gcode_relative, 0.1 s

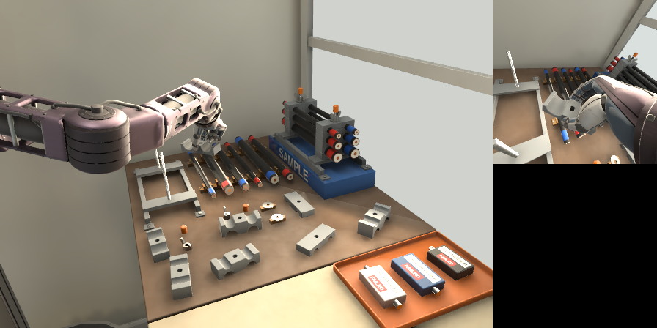R 530 -39 160, -27 28 -92, 70 72 1, 31, tips 13 17 104, 20 61 105, 6 61 105, -9 36 47, -18 35 43. Base. Camera 365 -908 529, 28 85 -44, 94 -34 -7

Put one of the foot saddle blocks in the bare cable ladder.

G91 G1 X-5.7 Y0.0 Z6.6 A0.0 B0.1 C4.1 S16.2
